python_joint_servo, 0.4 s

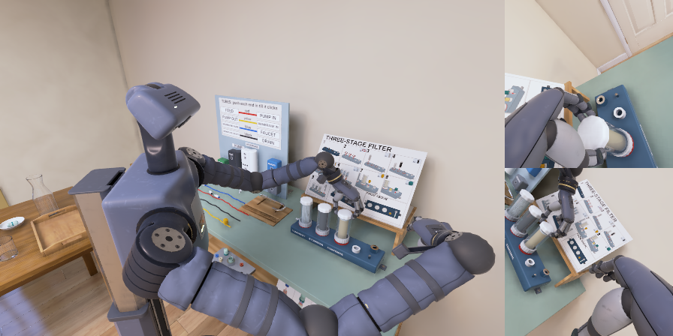R joints 61 17 -14 63 73 -83 -61, 697 -141 260, 29 31 -91, 22 90 38, 96, tips 15 -12 123, 21 106 124, 4 106 125, -13 107 122, -28 104 102. L joints 54 26 -34 83 52 -82 -5, 647 159 171, -1 1 -100, -81 58 1, 46, tips 16 -15 124, 24 -75 125, 6 -76 125, -10 -40 60, -21 -40 54. Torso joints 747. Base. Camera 213 -602 742, 9 91 -41, 99 -12 -3
right.servo_j([1.056, 0.290, -0.241, 1.099, 1.270, -1.453, -1.072])
right.gripper.move(0.096)
right.move_thumb(0.015, -0.012, 0.123)
right.move_index(0.021, 0.106, 0.124)
right.move_middle(0.004, 0.106, 0.125)
right.move_ring(-0.013, 0.107, 0.122)
right.move_little(-0.028, 0.104, 0.102)
left.servo_j([0.945, 0.452, -0.589, 1.457, 0.900, -1.428, -0.084])
left.gripper.move(0.046)
left.move_thumb(0.016, -0.015, 0.124)
left.move_index(0.024, -0.075, 0.125)
left.move_middle(0.006, -0.076, 0.125)
left.move_ring(-0.010, -0.040, 0.060)
left.move_little(-0.021, -0.040, 0.054)
torso.move(0.747)
base.move(0.000, 0.000, 0.000)

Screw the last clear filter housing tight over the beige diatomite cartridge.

right.servo_j([1.059, 0.288, -0.242, 1.092, 1.269, -1.451, -1.075])
left.servo_j([1.137, 0.360, -0.620, 0.979, 1.328, -1.611, -1.053])
left.gripper.move(0.032)
left.move_thumb(0.014, -0.025, 0.123)
left.move_index(0.023, -0.072, 0.125)
left.move_middle(0.006, -0.071, 0.124)
left.move_ring(-0.010, -0.042, 0.056)
left.move_little(-0.021, -0.041, 0.051)
